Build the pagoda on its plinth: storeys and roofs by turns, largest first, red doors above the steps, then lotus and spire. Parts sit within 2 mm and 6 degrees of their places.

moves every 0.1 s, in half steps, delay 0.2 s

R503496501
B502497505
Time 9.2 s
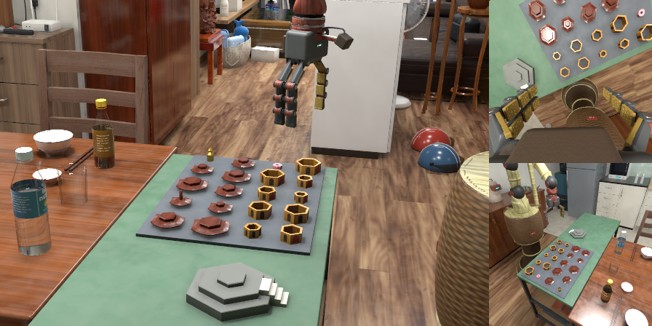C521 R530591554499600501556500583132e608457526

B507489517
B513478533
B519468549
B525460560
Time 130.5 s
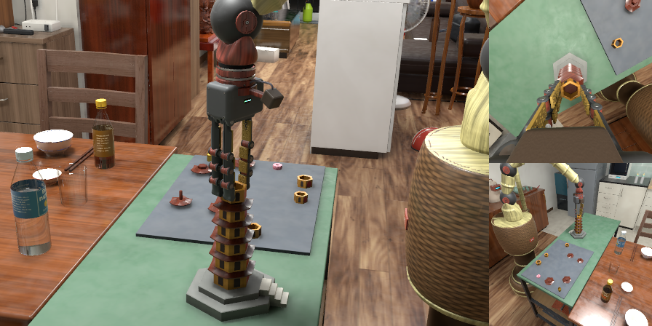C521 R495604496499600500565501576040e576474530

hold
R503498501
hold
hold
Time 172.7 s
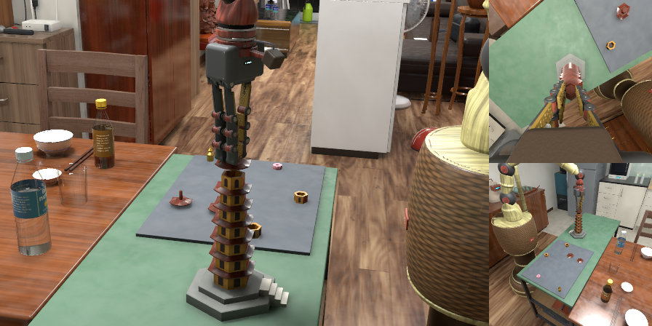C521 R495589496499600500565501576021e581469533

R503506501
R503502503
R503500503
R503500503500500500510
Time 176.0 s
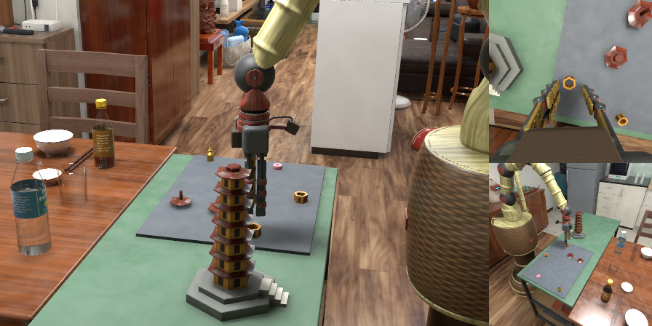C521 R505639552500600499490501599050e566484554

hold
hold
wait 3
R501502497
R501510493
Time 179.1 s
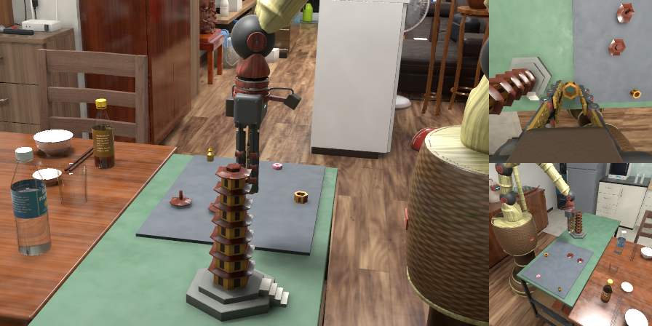C521 R502615534499600501521500598032e577473546

R490408443498532501500
R490410441497530499500
R489412439497530499500
R488420433500530500500
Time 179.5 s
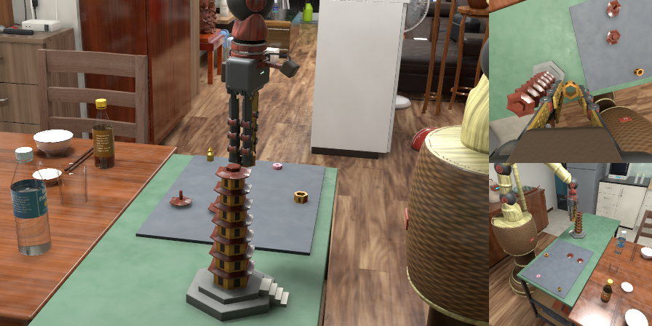C521 R500596522498600501543500590032e584467543

R489438430500528500500
R489458430499524498500
R488486433497518499500
R489508439498510501500
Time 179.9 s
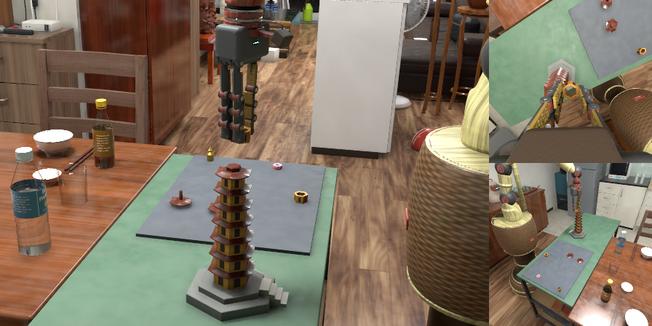C521 R498582507499600501561500579032e587464539

R494520461498504501500
R499518483
R504510498
hold
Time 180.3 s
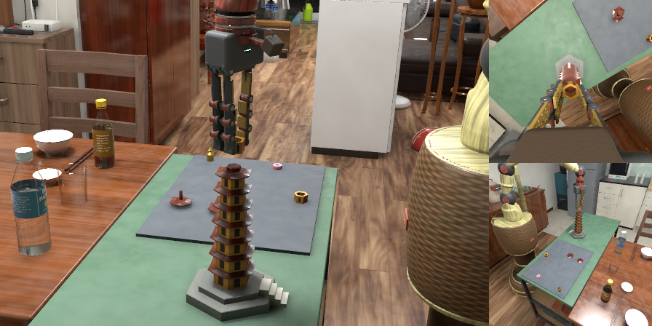C521 R495584496500600501566500575032e583467533

hold
R503498501
hold
hold
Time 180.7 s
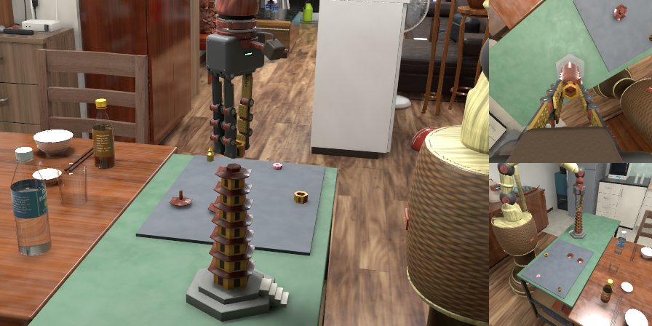C521 R495585496499600500566501575032e583468533

hold
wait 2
R503510501
R501524502
R501524502
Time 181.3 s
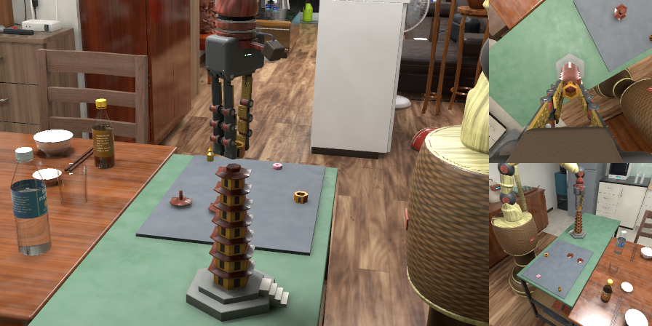C521 R495585496499600500566501575032e582468533

R501514502
R505508502
R504506500
R502502499
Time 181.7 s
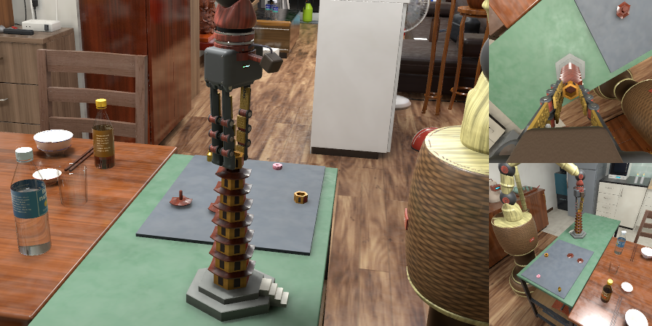C521 R495590496499600500566500575032e581470532

R500500500500498500510
R503500501
R503498503
hold
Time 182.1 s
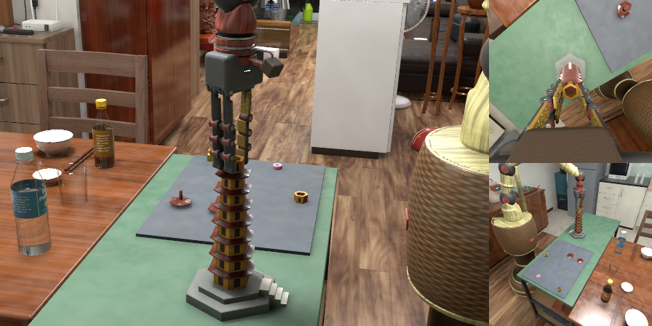C521 R495591496499600500566500575032e580470532

hold
hold
hold
hold
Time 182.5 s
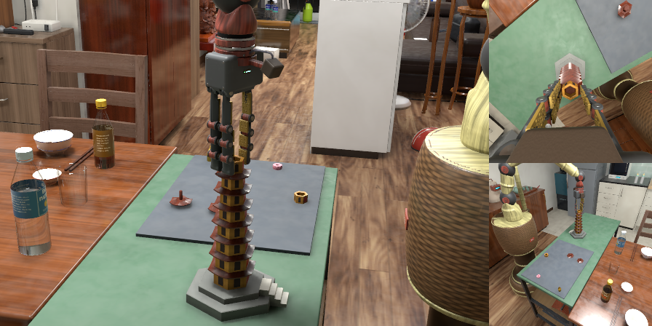C521 R495592496499600500565500576043e580470532

R503484501
R502472504
R501462517
R501462537500502500492
R497476563
R495496583
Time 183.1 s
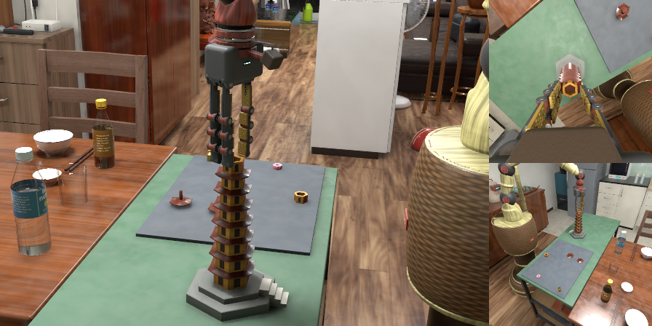C521 R495588496499600500565500576043e582469533

R495522594
R493538595
R495550594
R494552592
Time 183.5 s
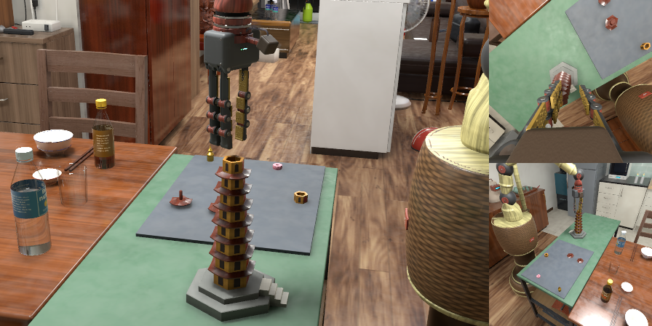C521 R494587513499600499566501575036e583467540

R496556591
R495556589501502502500
R495560589
R495562589
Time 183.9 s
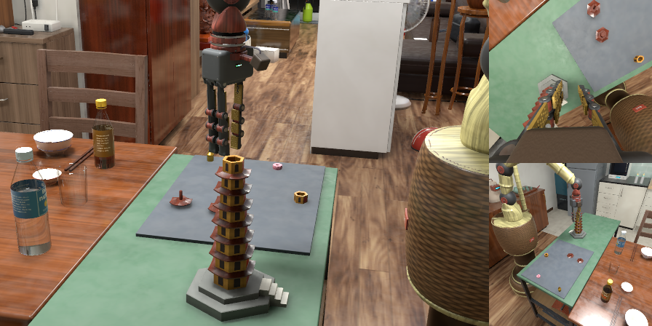C521 R492598532500600500566500575035e578470546

R494562587
R496562587
R496562587
R494562586
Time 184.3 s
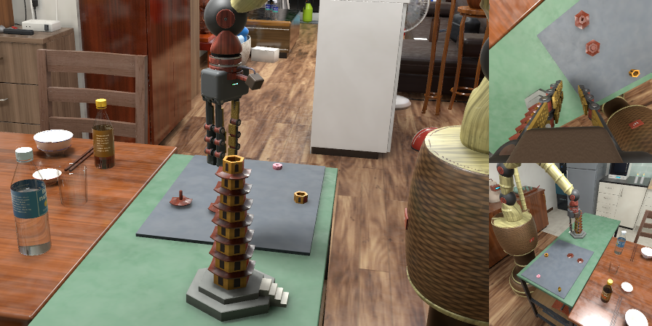C521 R490610549500600499567501574035e571475554

R493564584502502499500
R496566580
R494564572
R499558562
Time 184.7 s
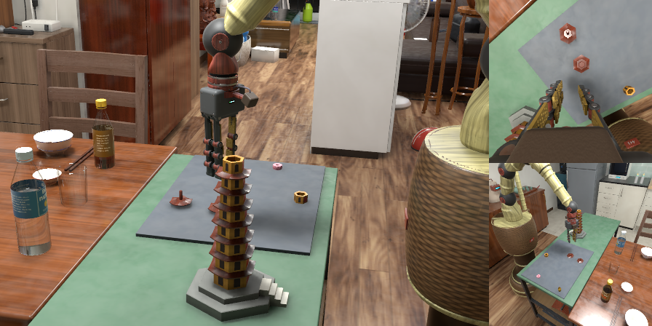C521 R489624567500600499567500574035e563483563

R498542540
R500526520
R501512506
R503502501501500502500
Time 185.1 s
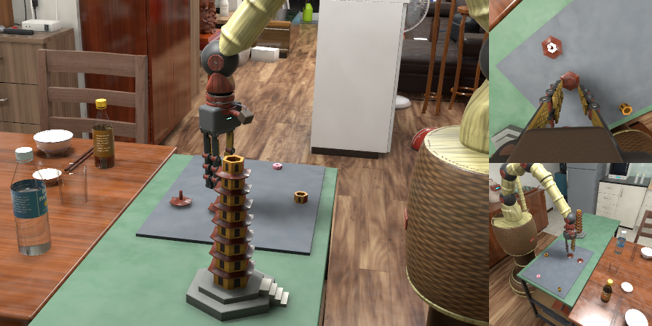C521 R487639582501600500567500574034e557492570

hold
R503496501
hold
hold
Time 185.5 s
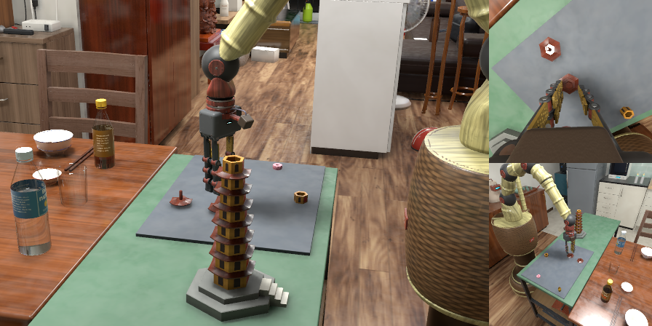C521 R487641582500600500567500574035e556493570

hold
R501506497
R501518493
R501530493501500502500
R501536497
R503530501
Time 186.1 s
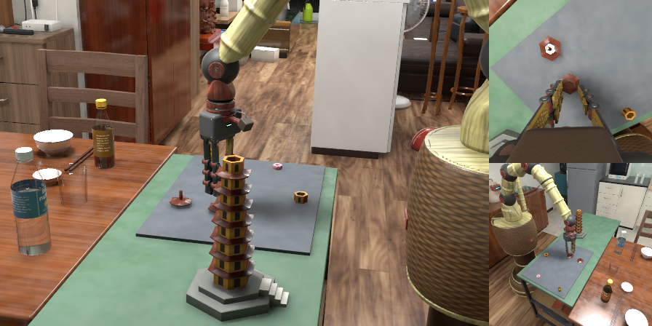C521 R487643582500600500567500574035e555494570

R503518501
R503506501
hold
hold
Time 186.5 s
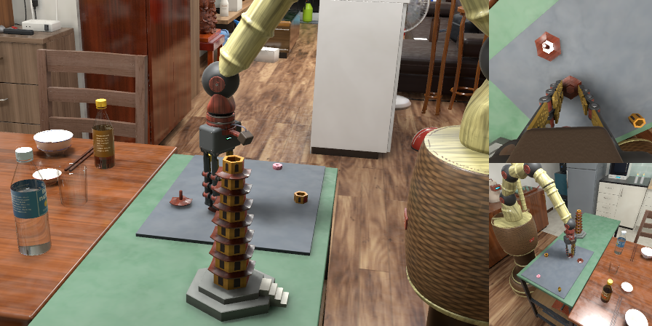C521 R487649581500600501567500574034e553498570

R503496501500500500476
hold
R501498502
hold
hold
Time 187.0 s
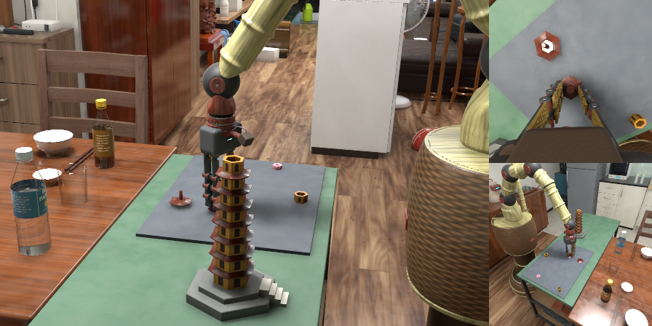C521 R487650581499600501567500574035e553498570

hold
hold
R503496501
hold
